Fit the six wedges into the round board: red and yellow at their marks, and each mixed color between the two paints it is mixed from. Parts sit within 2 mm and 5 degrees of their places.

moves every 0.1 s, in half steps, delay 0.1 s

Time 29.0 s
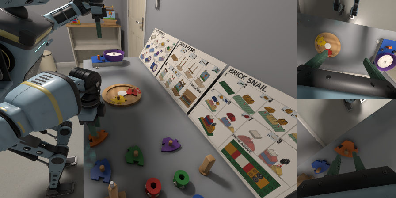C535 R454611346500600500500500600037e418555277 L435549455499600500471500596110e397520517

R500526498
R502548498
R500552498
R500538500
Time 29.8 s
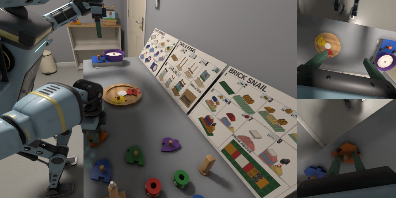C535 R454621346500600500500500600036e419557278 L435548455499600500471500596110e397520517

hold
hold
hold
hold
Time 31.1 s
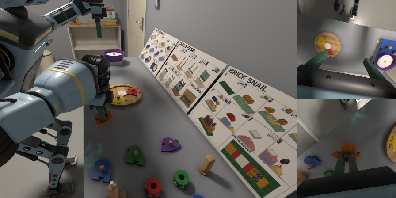C535 R460605361500600500502500600013e433554289 L435549455499600500471499596110e397519517

R535500605502504500500
R537498606502504498500
R537500606500504498500
R537502606500504498500
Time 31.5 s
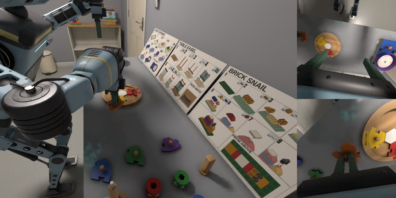C535 R468604384499600500505500600013e448553309 L435549454499600500471499596110e397519517

R537506606500504500500e536500601
R538514602502504500500e528500601
R533532589
R526548570500502498500
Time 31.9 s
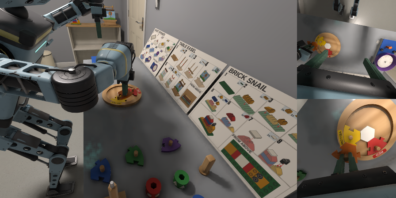C535 R475605406499600499508501600013e456554332 L435549455499600500471499596110e397520517

R515552541
R507542515
R502524498
R500508496
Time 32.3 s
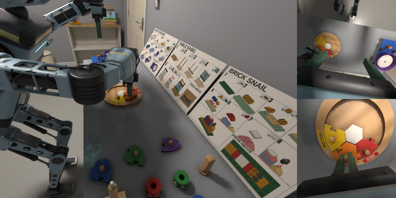C535 R479615417499600499509501600013e457558343 L435549455499600500471499596110e397520517

R500502498
hold
hold
R500502500
R502504502
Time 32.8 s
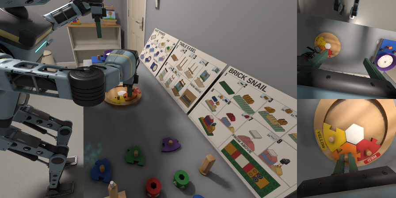C535 R479616416500600500509500600013e457559342 L435549455499600500471500596110e397520517

R502506502500498500500
R500510500
R500512500
R500512500
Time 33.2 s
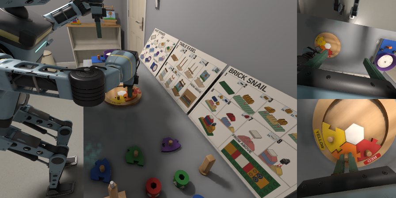C535 R479617417500600500508500600013e457560343 L435549455499600500471500596110e397520517

R500510500
hold
hold
R500500500
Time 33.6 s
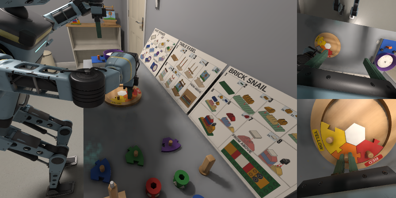C535 R479619417500600500508500600013e457561343 L435549455499600500471499596110e397520517

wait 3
R500500500500500500514
R500500500500500500513
hold
hold
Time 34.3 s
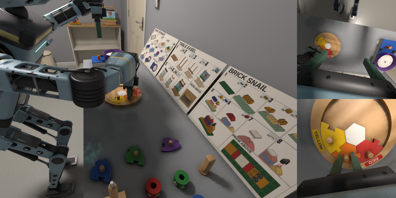C535 R479619417500600500508500600026e457561343 L435549455499600500471499596110e397520517

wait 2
R500474498500502500510
R503450488500506500500
R508444456500514500500
R513454421500520500500
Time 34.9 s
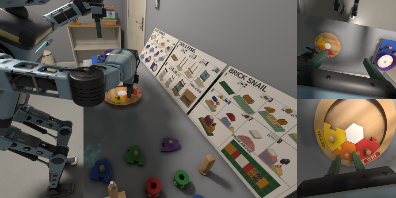C535 R479614416500600500510500599036e457558341 L435549455499600500471500596110e397520517

R519470397500526500500e484482410
R517486391500528500500e478490408
R517496389500530500500e472496409
R519500389500530502500e467498415
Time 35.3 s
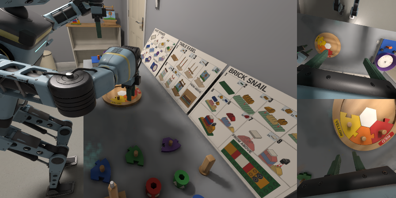C535 R483607396500600500528500596036e454555324 L435549454499600500471500596110e397520517

R519500389500530502500e463496419
R518500387500532500500
R520500387500532500500
R520500387498532500500
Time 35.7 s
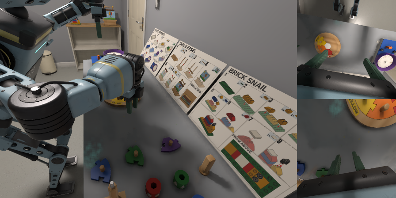C535 R487607372500600500549500587036e446555306 L435549455499600500471500596110e397520517

R518502387498530500500
R517502389500528500500
R519504389500528500500e460492454
R519508393500524500500
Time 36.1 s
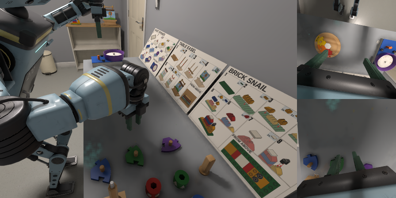C535 R491607348500600500567500574036e437555293 L435549455499600500471500596110e397520517

R516516411500518500500
R510526435498510500500
R505520464498504500500
hold
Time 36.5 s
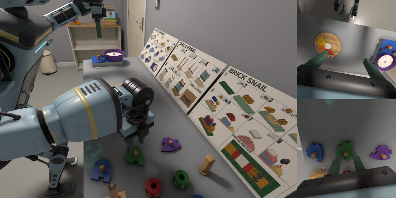C535 R494610329500600500577500564036e430555286 L435549454499600500471500596110e397520517

hold
hold
R502524502
R502546504
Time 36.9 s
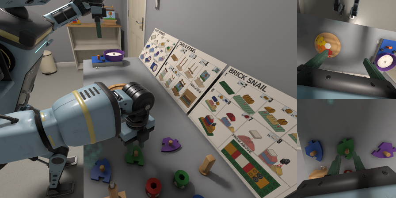C535 R495611328500600500577500564036e429555286 L435549455499600500471500596110e397520517

R502548502
R500538502
R500522502
hold
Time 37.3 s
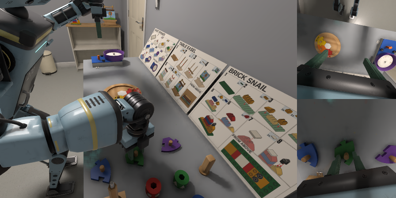C535 R495620328500600500577500564036e430558287 L435549454499600500471499596110e397520517

hold
R500500500500500500464
hold
hold
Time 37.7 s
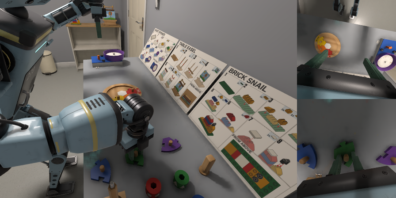C535 R495621328500600500577500564024e430558287 L435549454499600500471499596110e397520517

hold
hold
hold
R498478500500492500500
R497452506500482500500
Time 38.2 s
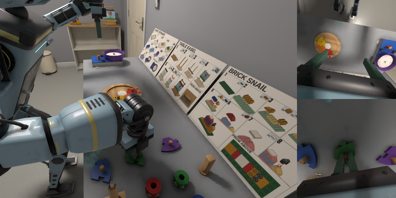C535 R495621328500600500577500564013e430558287 L435549455499600500471499596110e397520517

R490432525500460500500
R478430548500438500500e509474507
R470444570500426500500
R465466581500422502500
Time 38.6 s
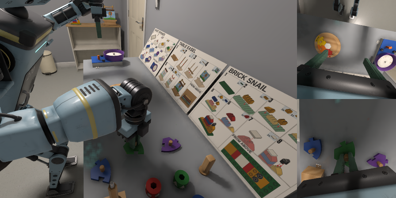C535 R492609333500600500556500583013e430555287 L435549454499600500471499596110e397520517

R463484585500422502500
R463494583500422500500
R463500581500422500500
R463500581500422500500
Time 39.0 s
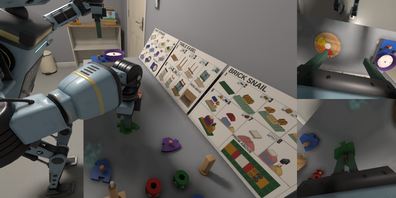C535 R484604351500600500501500600013e435554291 L435549455499600500471499596110e397520517

R465500579500422502500e531496537
R465500577500424502500e531494539
R465500577500424500500e530498543
R465500577500422500500e530502545
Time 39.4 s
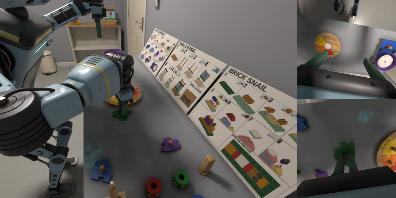C535 R476604368500600499445500584013e442553299 L435549455499600500471499596110e397520517

R465500577500422500500e532502551
R465500577500422500500e531502555
R463500581500422500500e531500561
R463500581500424500500e529500563
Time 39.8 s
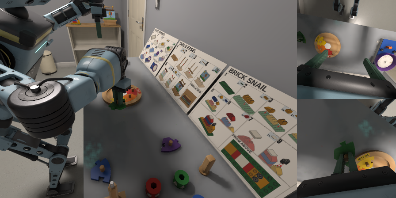C535 R469604384500600499408501539013e448554310 L435549455499600500471499596110e397520517

R463500583502424500500e526500566
R463502585500422500500
R460506589500422500500
R458514591500424500500
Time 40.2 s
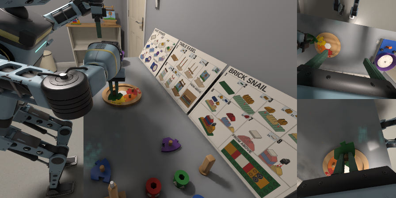C535 R461604402501600500402501483013e454554325 L435549454499600500471499596110e397520517

R461532583500436500500
R468548568500450500500
R482550541502472500500e503518540
R495542514e499514512
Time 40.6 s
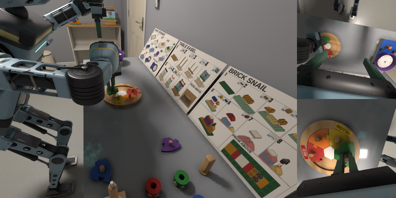C535 R452611420500600499421500439013e457558342 L435549455499600500471499596110e397520517

R500524500e498512500
R500508498500500500500
hold
R500498500
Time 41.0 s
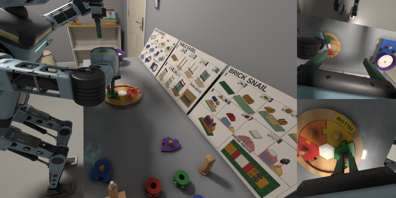C535 R452616421500600500423500436013e457560344 L435549454499600500471499596110e397519517

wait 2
R500500500
R498504500
R498506500
R498508498
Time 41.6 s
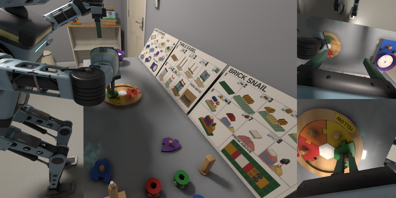C535 R451616421500600500423500436013e457560344 L435549455499600500471500596110e397520517

R498510500
R500512500
R500512500
hold
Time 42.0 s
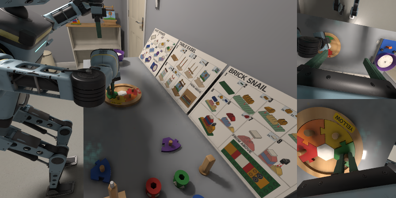C535 R451619421500600500423500436013e457561344 L435549454499600500471499596110e397520517

hold
R500502500500500500514
R500502500500500500513
hold
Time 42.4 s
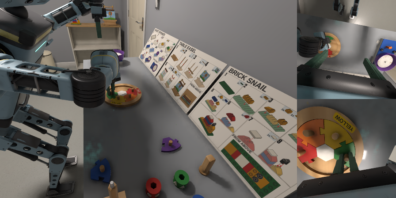C535 R451619421500600500423500436023e457562344 L435549455499600500471500596110e397519517

hold
hold
hold
R500476498500504500510
R501452490500510500500
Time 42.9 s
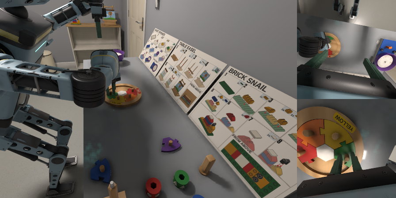C535 R451619421500600500423500436026e457562344 L435549455499600500471499596110e397520517

R505442460500524500500
R510450427500538500500
R516466403500546500500e484478400
R517484395500550500500
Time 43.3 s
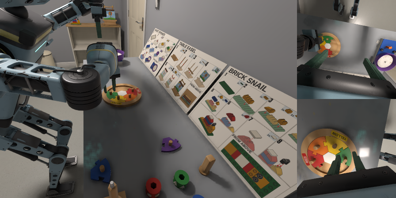C535 R453608410500600500412501453036e457557335 L435549455499600500471500596110e397520517

R517496391500554500500
R515500393500556502500
R515500393500556502500
R517500391498558500500
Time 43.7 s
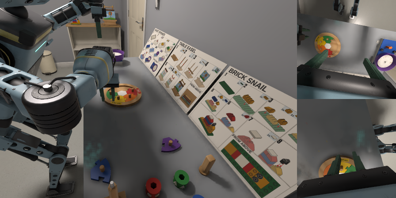C535 R457607387500600501400500492036e450556313 L435549455499600500471500596110e397520517

R517500391498560500500e440490409
R515500393500560500500e433488414
R515500393500558500500
R517500393500558500500
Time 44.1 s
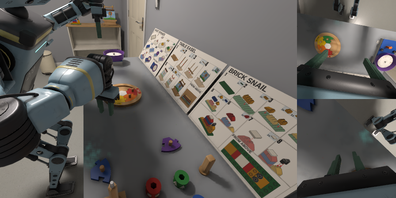C535 R460607364501600500407500536036e437554293 L435549455499600500471500596110e397520517

R517500393500558502500
R517500391498558502500
R515500391498554500500
R515502391500552500500
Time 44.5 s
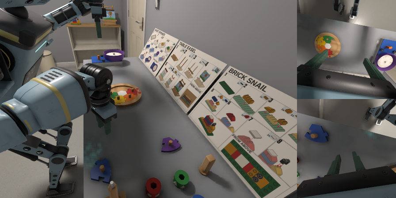C535 R464607341500600500430500572036e421554279 L435549454499600500471500596110e397520517

R515504393500550500500
R515508399498544500500
R513518417498530500500
R511526439500514500500
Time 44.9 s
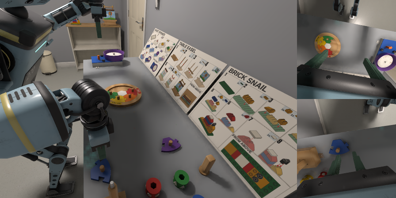C535 R467608319500600500459500591036e407553272 L435549454499600500471500596110e397520517

R505520466500506500500
hold
hold
hold
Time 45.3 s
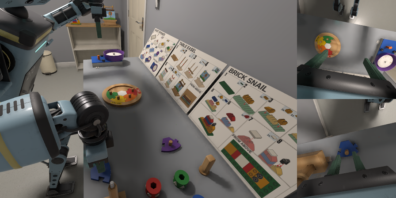C535 R468611313500600500463500593036e404552270 L435549454499600500471500596110e397520517

hold
hold
R502524500
R504548500
R504552500
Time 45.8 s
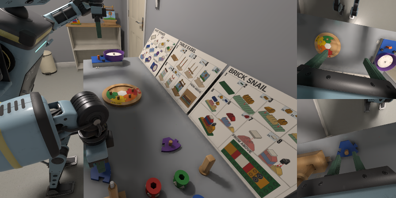C535 R468613313500600500463500593036e404552270 L435549455499600500471500596110e397520517

R502538500
R500520500
hold
hold
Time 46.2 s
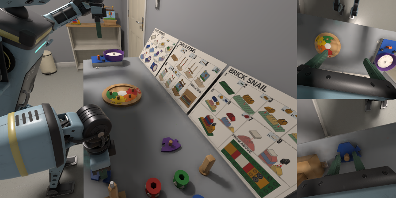C535 R469621313500600500463500593036e405553271 L435549454499600500471499596110e397520517

R498502500498500500464
hold
hold
hold
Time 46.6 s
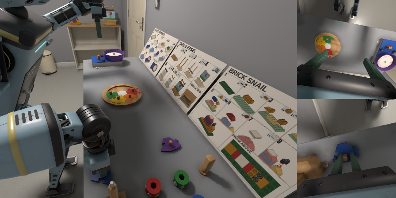C535 R469621313500600500463500593015e405553271 L435549455499600500471500596110e397520517

hold
hold
R502480502500496500500
R501454508500488500500
R497432530500476500500
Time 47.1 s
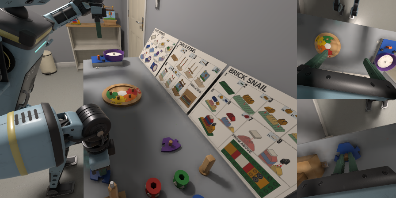C535 R469620313500600499462500592013e405553271 L435549454499600500471499596110e397520517

R493426556500464500500
R491442584500456500500
R489466601500452500500e558500527
R488486611500448502500e567500534
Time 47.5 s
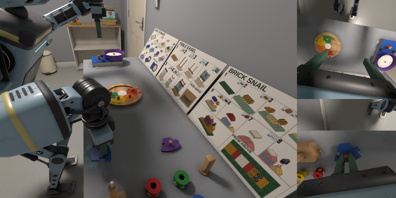C535 R467606324501600500441501580013e409553273 L435549454499600500471499596110e397520517

R488496611502448502500e571500542
R488500613502446500500
R488498613500444500500
R486500613500442500500
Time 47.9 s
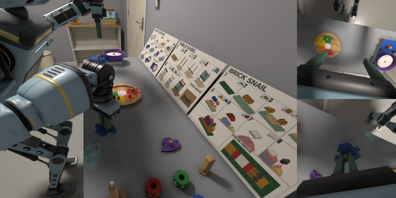C535 R465604348500600500414500551013e425553282 L435549455499600500471499596110e397520517

R486500613500442500500
R486500613502442500500e569500582
R488500613502442500500e565496588
R488500613500442500500e562498598
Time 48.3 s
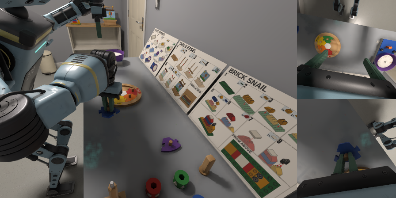C535 R462604372500600499401500510013e441554298 L435549454499600500471499596110e397519517

R486500613500442500500e554502597
R487500611502444500500e544500598
R488500611502446500500
R488500611500448500500
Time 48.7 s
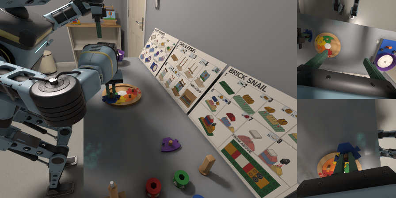C535 R459604396500600500406500467013e453554319 L435548455499600500471499596110e397520517

R486502613500448498500
R487506611502450498500
R489512609502454500500e507502609
R490530597500464500500e500506596
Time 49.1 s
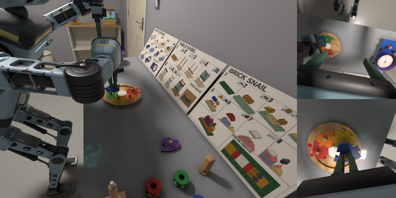C535 R456604420500600500425500434013e458555343 L435549455499600500471499596110e397520517

R491546578500474498500
R496550544
R501542514
R500526500502500500500
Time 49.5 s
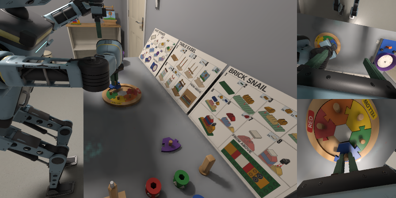C535 R454613437500600499440500420013e457558360 L435549455499600500471499596110e397520517

hold
hold
hold
R500502498
R500504498
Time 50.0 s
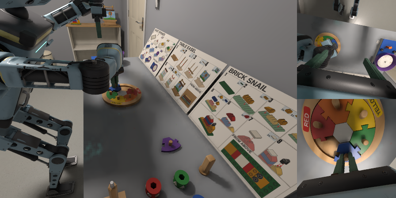C535 R454616437500600500440500420013e457560360 L435549455499600500471500596110e397520517

R498506498
R498508500
R500510500
R500512500
